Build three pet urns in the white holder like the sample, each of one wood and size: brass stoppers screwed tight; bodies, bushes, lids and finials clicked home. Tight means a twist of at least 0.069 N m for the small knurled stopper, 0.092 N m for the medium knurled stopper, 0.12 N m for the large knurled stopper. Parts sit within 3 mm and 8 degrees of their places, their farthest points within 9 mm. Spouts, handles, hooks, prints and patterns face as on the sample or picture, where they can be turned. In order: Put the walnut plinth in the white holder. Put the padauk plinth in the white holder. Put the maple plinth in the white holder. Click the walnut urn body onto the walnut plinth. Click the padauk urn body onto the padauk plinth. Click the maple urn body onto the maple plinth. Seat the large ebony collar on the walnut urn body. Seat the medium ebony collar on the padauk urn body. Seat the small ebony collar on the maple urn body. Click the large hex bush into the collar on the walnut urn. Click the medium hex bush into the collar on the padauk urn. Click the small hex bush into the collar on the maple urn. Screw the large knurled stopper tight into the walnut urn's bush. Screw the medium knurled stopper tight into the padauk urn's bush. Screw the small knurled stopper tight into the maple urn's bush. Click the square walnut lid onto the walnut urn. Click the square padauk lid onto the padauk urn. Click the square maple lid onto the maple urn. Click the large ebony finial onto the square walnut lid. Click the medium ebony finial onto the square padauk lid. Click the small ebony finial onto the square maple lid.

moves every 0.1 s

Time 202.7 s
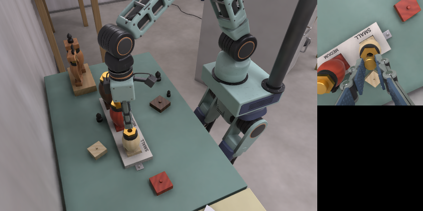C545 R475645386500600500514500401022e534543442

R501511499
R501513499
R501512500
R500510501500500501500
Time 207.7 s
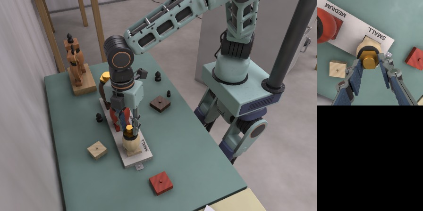C545 R475652386500600500593500463033e550548416

R500499501500446501500
R500499501500445500500
R500500500500445500500
R500500500500444500500
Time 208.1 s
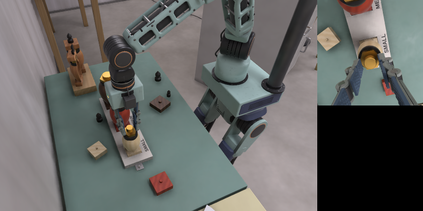C545 R475652386499600500586500552033e547546422

R500499501500445500500
R500499500499444500500
R500500500499445499500
R500499500500445500500
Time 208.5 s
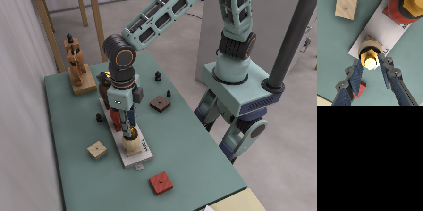C545 R475652386500600500519500598033e544545427

R499499500500445500500
R500500500500445500500
R500500500500444500500
R500500500500445500500
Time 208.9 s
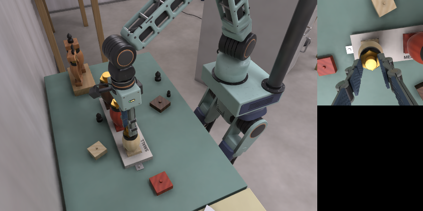C545 R475652386499600500439499580033e541544431

R500499501500445500500
R500499501500446500500e496500506
R500500500500445499500
R500500500500444499500
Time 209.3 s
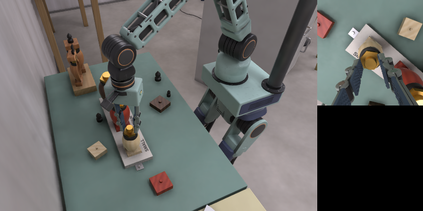C545 R475651386500600500400500509033e539544434

R500500500500445500500
R500499500499445500500
R500500500499444500500
R500500500500447500485
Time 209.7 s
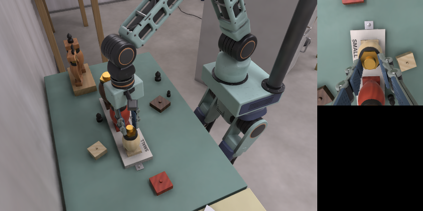C545 R475651386499600500426500433033e536544438

R500500500500460500500
R500500500500479500500
R500500500500512500500
R500500500500540500500
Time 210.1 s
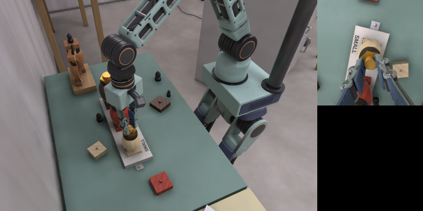C545 R475651386500600500432500426022e535544439

R500500500500553500495
R500500500500556500500
R500500500501556500500
R500500500501556500500e508500488
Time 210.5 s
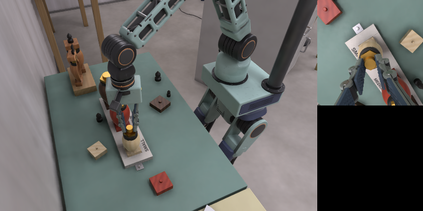C545 R475651386499600500401499490022e537544436

R500500500500555500500
R501500500500554500500
R501500500500555500500
R500500499500557500500
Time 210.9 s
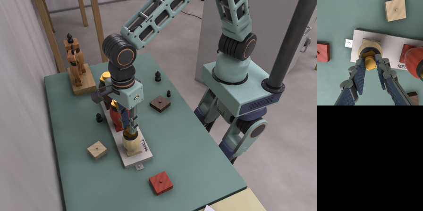C545 R475651386499600500433499574022e541544432

R500500499500556500500
R500500499500555500500
R501500499500555500500
R501500499499555500500
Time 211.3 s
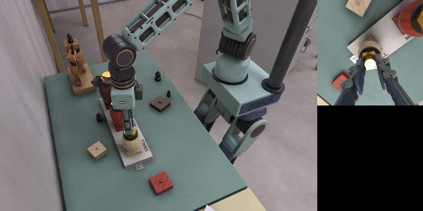C545 R475651386499600501500499600022e543545428

R500501500499555500500
R500501500500556500500
R500501499500555500500e508503487
R501500499500555500500
